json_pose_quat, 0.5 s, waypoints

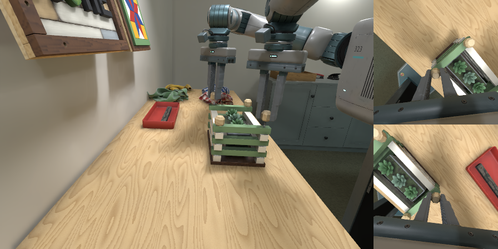R 562 -117 956, 0 0 -100, 63 -77 0, 25. L 441 103 956, 0 1 -100, 81 -59 0, 25. Base. Camera 644 652 1127, 2 -94 -35, -100 -3 3
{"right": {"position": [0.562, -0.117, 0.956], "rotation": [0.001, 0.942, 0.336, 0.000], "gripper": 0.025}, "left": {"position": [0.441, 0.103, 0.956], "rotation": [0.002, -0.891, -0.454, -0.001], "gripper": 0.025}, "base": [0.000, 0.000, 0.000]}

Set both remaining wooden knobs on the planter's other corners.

{"right": {"position": [0.560, -0.113, 0.953], "rotation": [-0.001, 0.919, 0.395, 0.000], "gripper": 0.000}, "left": {"position": [0.440, 0.099, 0.953], "rotation": [-0.001, -0.862, -0.506, 0.002], "gripper": 0.000}}
